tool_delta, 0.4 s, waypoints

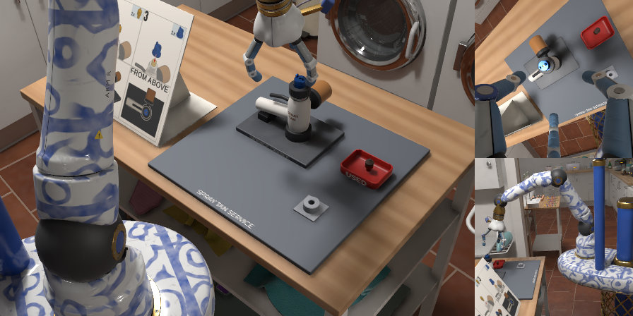R 62 615 919, 15 96 22, -29 26 -92, 100, tips 0 -58 146, 50 29 147, -50 29 147. Base. Camera 1699, -3 68 73, 100 5 0

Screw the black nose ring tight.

R490535477515507476501t500500500i500500500m500500500 B500500500
